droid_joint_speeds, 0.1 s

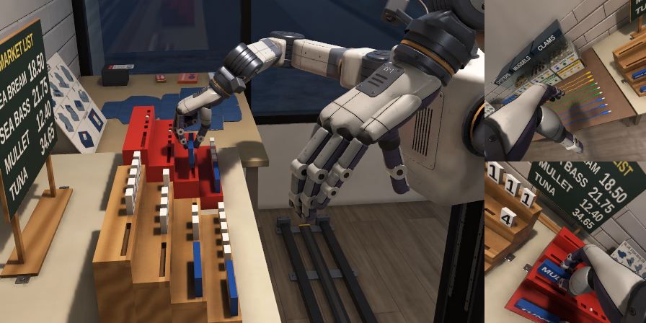R joints 92 74 -85 127 -126 77 -112, 514 -314 150, 11 -2 -99, 97 -20 12, 7, tips 15 35 125, 24 58 125, 7 57 126, -10 42 56, -22 42 51. L joints 121 72 -82 93 -91 93 -159, 510 432 366, 0 0 -100, -100 0 0, 96, tips 15 12 123, 21 -106 124, 4 -106 125, -13 -107 122, -28 -104 102. Torso joints 647. Camera 778 891 620, -28 -88 -39, -95 31 -1

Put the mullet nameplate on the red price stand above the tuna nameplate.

[-0.14, 0.06, -0.06, 0.04, -0.16, -0.13, 0.07, 1.00, 0.000, 0.000, 0.000, 0.000, 0.000, 0.000, 0.000, 0.000, 0.000, 0.000, 0.000, 0.000, 0.000, 0.000, 0.000, 0.01, 0.01, 0.00, 0.01, 0.00, 0.01, 0.01, 0.00, 0.000, 0.000, 0.000, 0.000, 0.000, 0.000, 0.000, 0.000, 0.000, 0.000, 0.000, 0.000, 0.000, 0.000, 0.000, 0.000]
